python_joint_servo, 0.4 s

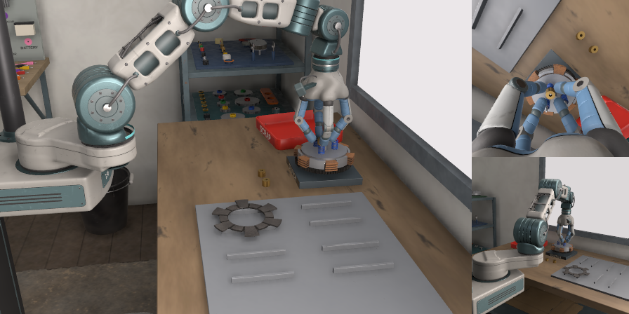R joints 33 -47 43 65 0 71 -73, 675 22 114, 0 0 -100, 5 100 0, 27, tips 0 -23 158, 23 0 157, 0 23 158, -23 0 157. Torso joints 534. Base. Camera 355 -1121 582, 9 91 -41, 99 -11 -2
arm.servo_j([0.583, -0.816, 0.754, 1.139, -0.003, 1.246, -1.281])
arm.gripper.move(0.027)
arm.move_thumb(0.000, -0.023, 0.158)
arm.move_index(0.023, 0.000, 0.157)
arm.move_middle(0.000, 0.023, 0.158)
arm.move_ring(-0.023, 0.000, 0.157)
torso.move(0.534)
base.move(0.000, 0.000, 0.000)

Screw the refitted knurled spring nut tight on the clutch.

arm.servo_j([0.641, -0.884, 0.795, 1.076, -0.012, 1.271, -2.230])
